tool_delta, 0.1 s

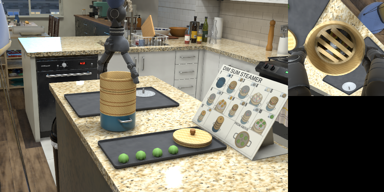R -102 357 1442, 2 100 -1, -86 3 51, 152, tips 0 -94 176, 15 81 178, -15 81 178. Base. Camera 583, 1 29 96, 100 -3 0

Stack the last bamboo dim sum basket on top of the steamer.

R500500503500500500485t500510504i500488503m500490502 B500500500
